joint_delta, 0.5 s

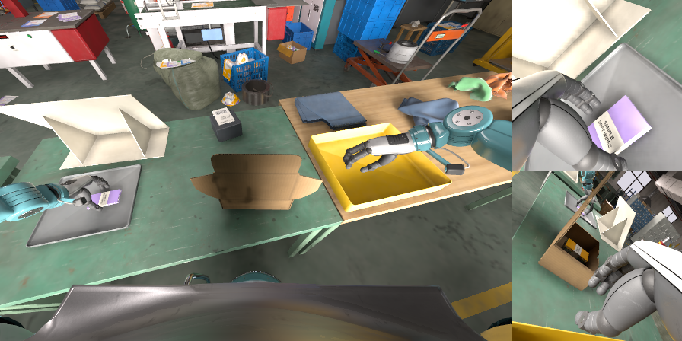R joints 64 73 -69 94 132 -61 -78, 439 -302 969, 4 26 -97, 17 95 26, 35, tips 15 22 124, 21 72 125, 4 72 125. L joints 64 88 -99 94 35 -19 67, 410 552 828, 2 1 -100, -96 -26 -3, 75, tips 15 -2 124, 21 -92 125, 4 -91 125. Torso joints 332. Base. Head 0 54. Camera 132 0 1378, 58 0 -81, 0 -100 0

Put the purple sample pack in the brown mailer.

R500499500500499500501499t500500501i500500501m500500500 L484485498483461511542499t500500500i500500500m500500500 E499500
